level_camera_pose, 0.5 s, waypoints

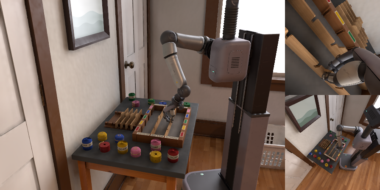R 145 636 1233, 16 99 3, -93 14 35, 1, tips 13 31 105, 17 43 102, 3 46 105, -11 47 103. Base. Camera 679, -1 36 93, 100 2 0
R536659558516599503407514535001t500500500i500500500m500500500r500500500 B500500500

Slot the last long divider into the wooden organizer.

R536658558516599503407514535007t500496500i500504500m500504500r500504500
